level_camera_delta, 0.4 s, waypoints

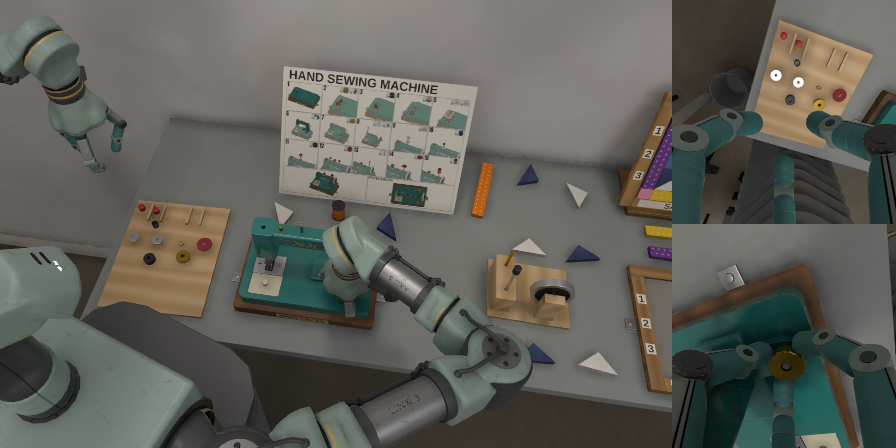R 30 973 494, 0 99 13, -86 7 -51, 27, tips 0 -19 144, 23 3 145, -19 11 145. L -432 762 675, 0 100 0, 75 0 66, 41, tips 0 29 147, 24 -14 146, -25 -14 146. Base. Camera 1047, 1 83 56, 100 -1 0

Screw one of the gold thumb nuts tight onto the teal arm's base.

R499499500497484500497t500502499i499499500m501500500 L500500500500500500501t500500500i500500500m500500500 B500500500
